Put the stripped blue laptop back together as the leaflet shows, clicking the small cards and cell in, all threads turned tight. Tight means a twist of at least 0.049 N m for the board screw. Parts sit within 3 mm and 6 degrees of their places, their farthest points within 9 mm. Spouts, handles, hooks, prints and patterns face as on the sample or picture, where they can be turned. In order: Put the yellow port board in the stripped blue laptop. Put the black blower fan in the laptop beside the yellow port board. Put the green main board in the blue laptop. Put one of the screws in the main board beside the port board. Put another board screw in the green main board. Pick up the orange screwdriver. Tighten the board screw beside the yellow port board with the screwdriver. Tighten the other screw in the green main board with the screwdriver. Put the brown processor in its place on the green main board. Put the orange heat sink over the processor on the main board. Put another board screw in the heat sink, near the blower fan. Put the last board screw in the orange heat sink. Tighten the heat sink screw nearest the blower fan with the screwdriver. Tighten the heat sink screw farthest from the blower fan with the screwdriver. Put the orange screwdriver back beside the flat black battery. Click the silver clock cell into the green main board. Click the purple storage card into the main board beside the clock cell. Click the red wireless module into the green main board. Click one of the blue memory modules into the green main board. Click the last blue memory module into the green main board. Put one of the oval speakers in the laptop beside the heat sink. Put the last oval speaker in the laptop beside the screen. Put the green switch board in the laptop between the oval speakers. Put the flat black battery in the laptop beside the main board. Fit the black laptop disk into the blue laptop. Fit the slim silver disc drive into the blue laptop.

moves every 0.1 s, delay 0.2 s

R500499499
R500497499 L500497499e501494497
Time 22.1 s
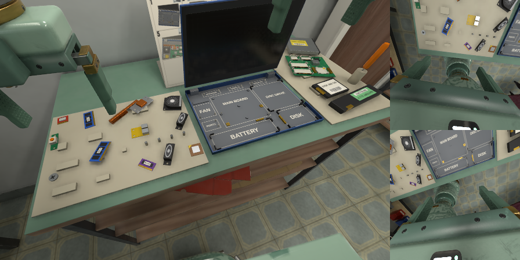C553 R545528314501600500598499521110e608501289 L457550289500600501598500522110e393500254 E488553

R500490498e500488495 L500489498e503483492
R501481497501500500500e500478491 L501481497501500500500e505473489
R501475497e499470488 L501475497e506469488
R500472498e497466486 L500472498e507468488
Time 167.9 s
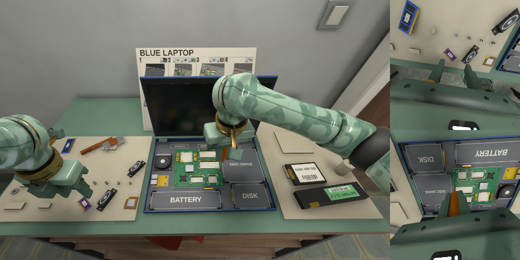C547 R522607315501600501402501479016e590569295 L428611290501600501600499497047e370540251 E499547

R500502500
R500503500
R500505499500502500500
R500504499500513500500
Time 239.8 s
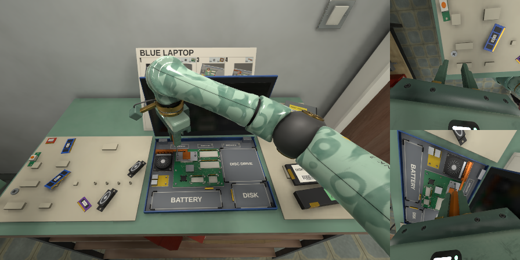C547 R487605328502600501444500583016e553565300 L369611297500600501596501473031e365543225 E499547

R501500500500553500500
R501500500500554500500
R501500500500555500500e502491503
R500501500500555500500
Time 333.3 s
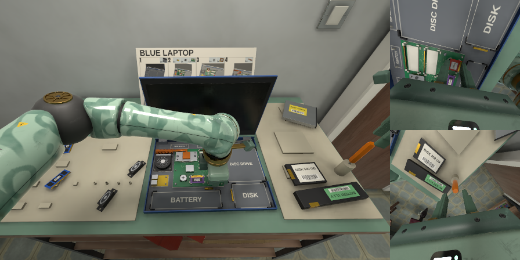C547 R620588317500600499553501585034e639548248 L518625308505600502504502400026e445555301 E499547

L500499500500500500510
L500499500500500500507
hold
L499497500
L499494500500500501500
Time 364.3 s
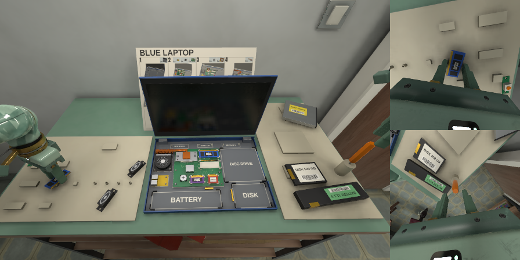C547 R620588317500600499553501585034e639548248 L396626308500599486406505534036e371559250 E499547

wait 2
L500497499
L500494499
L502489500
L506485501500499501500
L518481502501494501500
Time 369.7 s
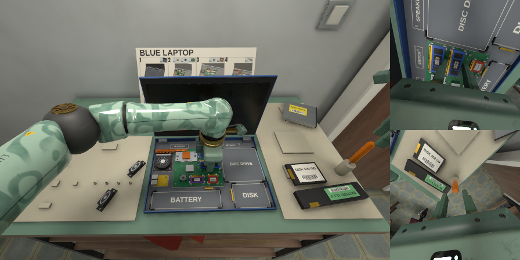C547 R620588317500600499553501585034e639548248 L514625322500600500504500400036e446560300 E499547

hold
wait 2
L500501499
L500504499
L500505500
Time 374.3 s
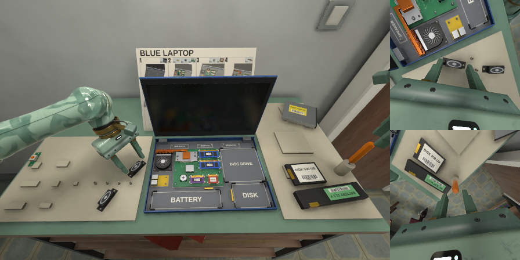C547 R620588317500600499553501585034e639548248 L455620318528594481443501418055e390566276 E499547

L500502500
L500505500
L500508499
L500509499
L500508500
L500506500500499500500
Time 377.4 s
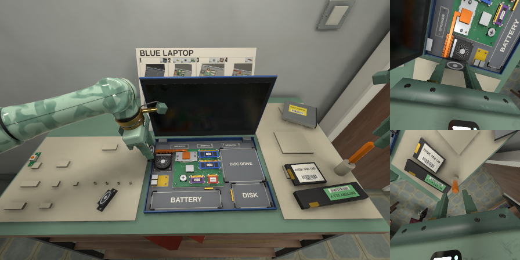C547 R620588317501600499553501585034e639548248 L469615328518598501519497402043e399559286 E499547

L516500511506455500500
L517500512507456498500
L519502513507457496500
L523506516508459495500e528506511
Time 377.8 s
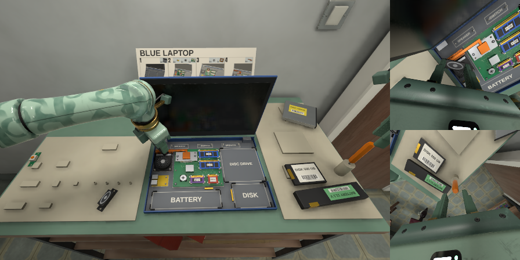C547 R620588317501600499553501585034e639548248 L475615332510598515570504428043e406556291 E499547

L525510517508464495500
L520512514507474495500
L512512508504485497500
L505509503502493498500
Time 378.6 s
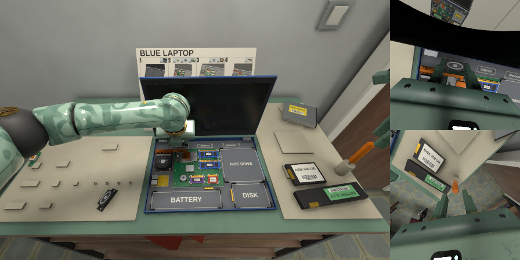C547 R620588317500600499553501585034e639548248 L488621343499594535600500503043e422560297 E499547

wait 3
L500500499
L500501499
L500503499
L500504500
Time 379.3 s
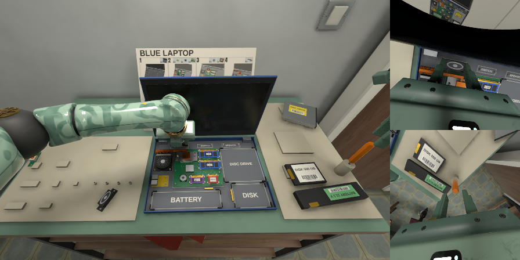C547 R620589317500600499553501585034e639548248 L488622342499594534600500503043e422561297 E499547

L500504500
L500504500
L499504499
L499503499
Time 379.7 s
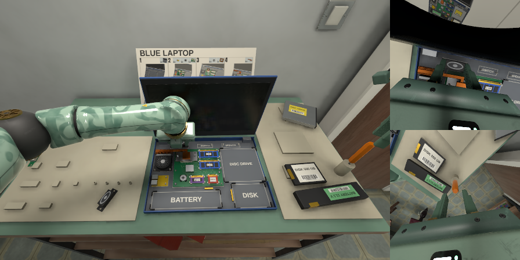C547 R620589317500600499553501585034e639548248 L488624342499594534600500503043e423562297 E499547

hold
hold
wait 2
L500500500500500500510
L499499500500500500506
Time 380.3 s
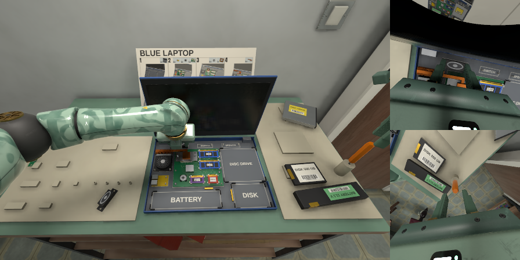C547 R620588317500600499553501585034e639548248 L488625342499594535600499503043e422562296 E499547

hold
hold
hold
hold
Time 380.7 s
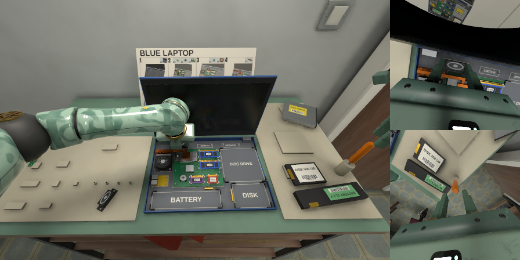C547 R620589317500600499553501585034e639548248 L488625342499594534600499503049e422562296 E499547

hold
L500497499
L500494499
L499490499
L497487497499502500500
L490483489498508501500
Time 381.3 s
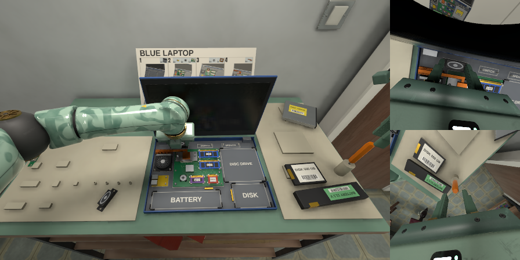C547 R620589317500600499553501585034e639548248 L488623342499594534600499503049e422562297 E499547

L481481481497515503500
L473483474495524504500
L469488469493532504507
L468494467492539504500
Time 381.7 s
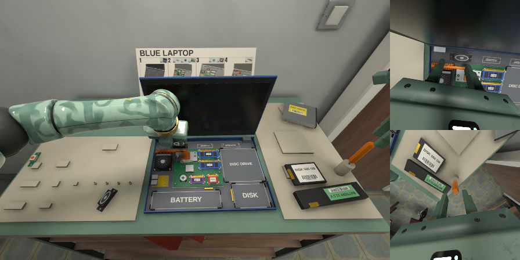C547 R620589317500600499553501585034e639548248 L482616337502595531599502487049e415558295 E499547

L468498467492543503500
L468500467494545501500
L468500468495545499500
L468500468496545497500
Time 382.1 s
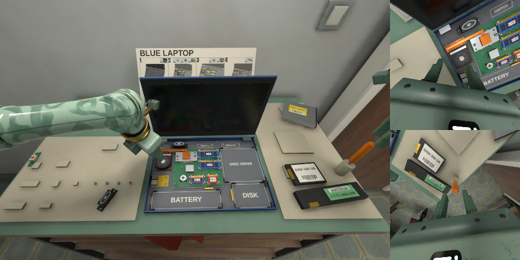C547 R620589317500600499553501585034e639548248 L469614323512598517575503434056e398556286 E499547

L468501468497545496500
L467501467498544494500
L467502467499542493500
L468505467500537492500
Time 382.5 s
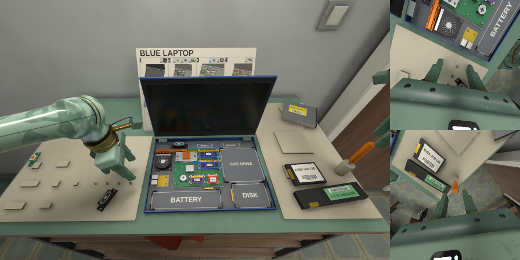C547 R620588317500600499553501585034e639548248 L455614309523597502517498402056e383556272 E499547

L470508469501530492500
L477510477501520495500
L486511486501511497500
L494509494500505499500
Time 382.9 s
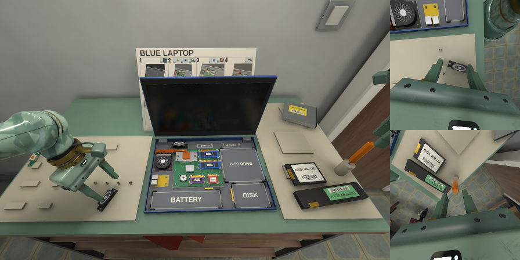C547 R620588317500600499553501585034e639548248 L442616296531595489467500406056e373555255 E499547

L498506498
hold
hold
hold
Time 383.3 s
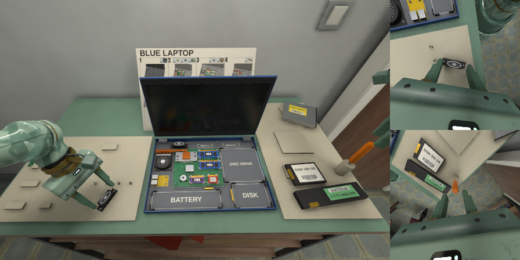C547 R620588317500600499553501585034e639548248 L440620293531594487461501408056e371556251 E499547

L500502500
L500505500
L500509500
L500511500
L500509500
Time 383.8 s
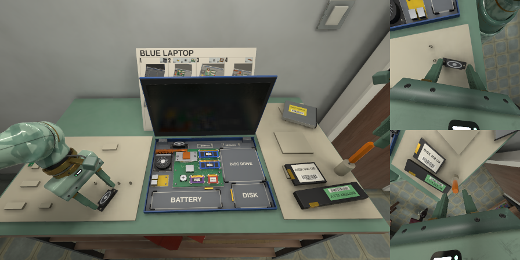C547 R620588317500600499553501585034e639548248 L440621293531594487461501408056e371556251 E499547

L500505500
hold
hold
L500500499500499500460
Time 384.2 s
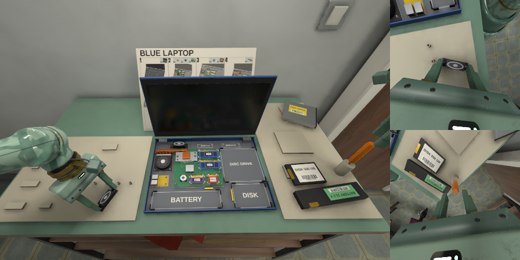C547 R620588317500600499553501585034e639548248 L439625294531594487461501408056e372558251 E499547

L500500499500499500460
L500500500500500500460
L500499500500500500490
L500499500500500500490
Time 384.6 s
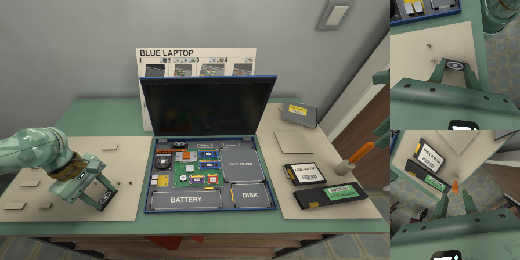C547 R620588317500600499553501585034e639548248 L439625294531594487461500408043e372558251 E499547

L500500500500500500490
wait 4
L499497499
L500494499
L501490500
L504487502500499500500
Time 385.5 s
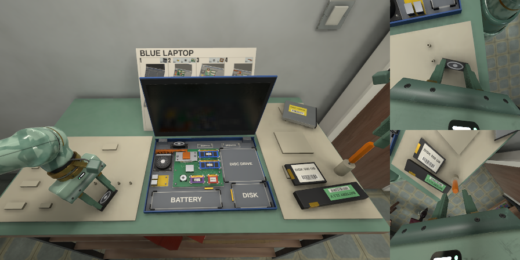C547 R620588317500600499553501585034e639548248 L439625293531594487461500408043e371558251 E499547

L513483507500495501500
L524481512499491503500
L536484518499484505500
L545488523499477506500
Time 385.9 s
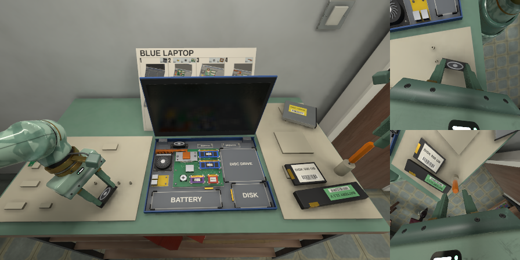C547 R620588317501600499553501585034e639548248 L442619295531594488464500407043e372556253 E499547

L550493526499471506500
L552497527500467506500
L553499526501465506500
L552500526502465505500
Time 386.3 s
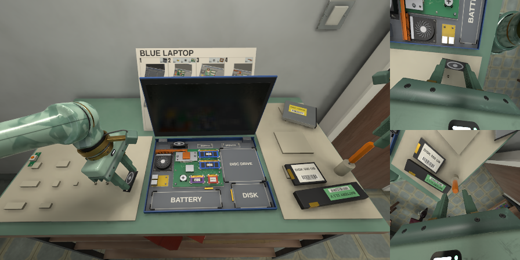C547 R620588317501600499553501585034e639548248 L460614304526597495496496400043e383559271 E499547

L552500527502465503500
L552499527503465502500
L552499526504464501500
L551500526504465500500
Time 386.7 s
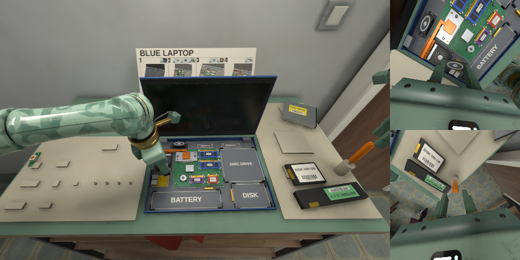C547 R620588317501600499553501585034e639548248 L483614316517598508546499411043e404558290 E499547

L552500527505465499500
L552500527506465498500
L552501527507466497500
L551503526507469496500
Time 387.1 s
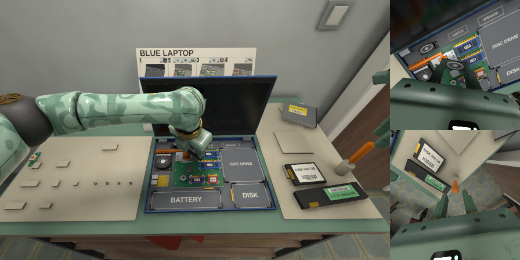C547 R620588317501600499553501585034e639548248 L502614326510598518581503441043e430554300 E499547

L548507524507473496500
L541512521505479496500
L529515515504487497500
L516514509503494498500
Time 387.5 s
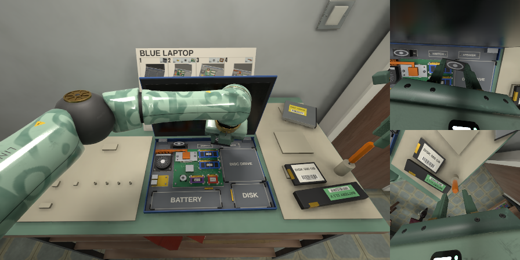C547 R620589317501600499553501585034e639548248 L525615338502595530599503486043e459554300 E499547

L506511504502497499500
L500507501
L499504500
hold
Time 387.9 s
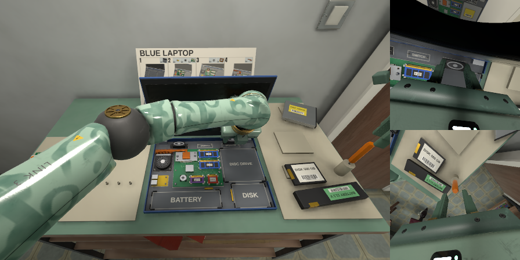C547 R620588317500600499553501585034e639548248 L536621344499594535600500503043e472558295 E499547

hold
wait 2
L499500499
L499502499499500499500
L499503500
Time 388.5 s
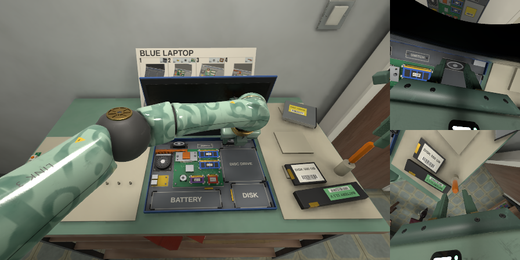C547 R620589317500600499553501585034e639548248 L536622344499594535600500504043e472558295 E499547

L500504500
L500504499
L500504499
L499504500
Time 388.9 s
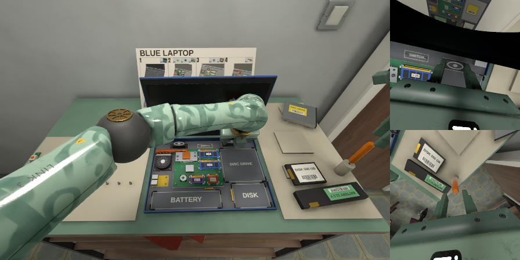C547 R620589317500600499553501585034e639548248 L536624344500594534600499504043e472559295 E499547

L500503500
L500502499
hold
hold
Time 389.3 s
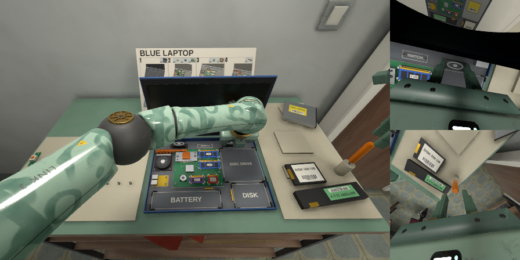C547 R620588317500600499553501585034e639548248 L536625344499594534600499504043e472560294 E499547

hold
L500500500500500500510
L499500500500500500506
hold
hold
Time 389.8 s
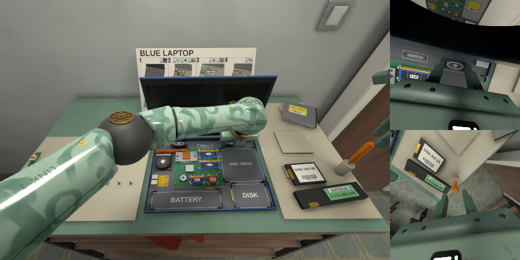C547 R620589317500600499553501585034e639548248 L536625344499594534600500504047e472560294 E499547

hold
L500499500
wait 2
L500497499
L500494499
L498489498
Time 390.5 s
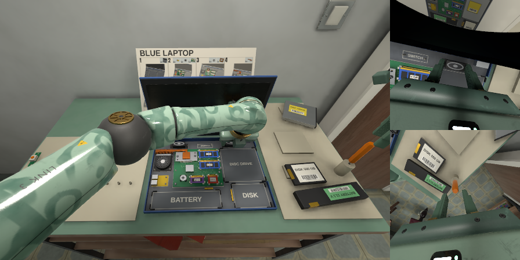C547 R620589317500600499553501585034e639548248 L536625344499594534600499504049e472560294 E499547

L494485496
L484482491
L472481484500502500500e461485515
L458484483499505501500
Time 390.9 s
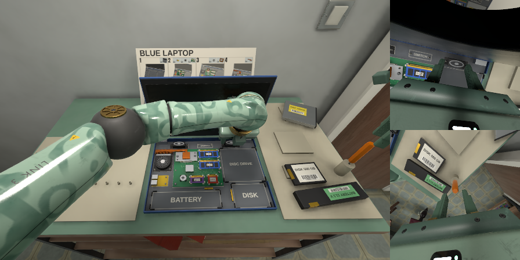C547 R620589317500600499553501585034e639548248 L534620343499594534600499503049e469558296 E499547

L447489484497509501479
L440494489496513501500
L437498494496516502500
L436500496497518502500
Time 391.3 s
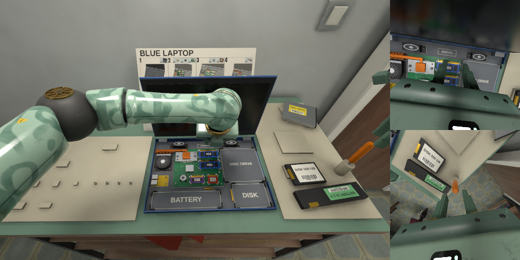C547 R620589317500600499553501585034e639548248 L515614336503594533600500493028e448553301 E499547

L436501497497518502500
L436500497497518501500
L436500497497518501500
L436501496497518501500
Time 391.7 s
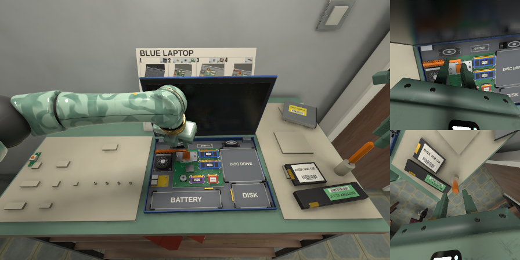C547 R620589317500600499553501585034e639548248 L488614334508596528595501468028e419553297 E499547

L437501497498518501500
L436501497498518500500
L436500497499518499500
L436500497499518499500
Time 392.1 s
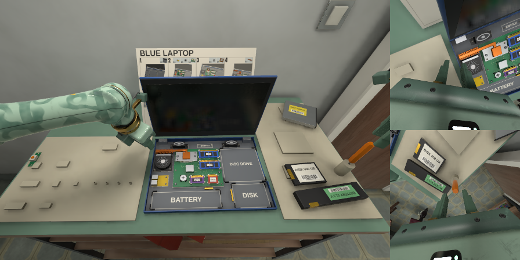C547 R620589317500600499553501585034e639548248 L464614333514596523584501446028e394554284 E499547

L437500497500519500500
L437500497500519500500
L437499497500518499500
L437500497501518498500
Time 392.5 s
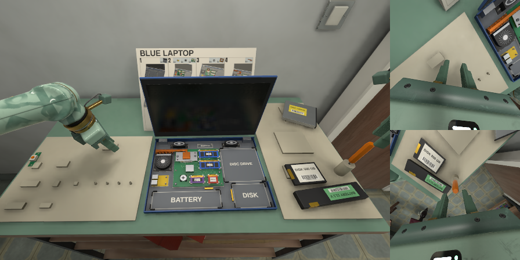C547 R620589317500600499553501585034e639548248 L433614332521596517564499423028e379553267 E499547

L438500497501518498500
L438500497501519498500
L437500497501519498500
L438500497502517498500
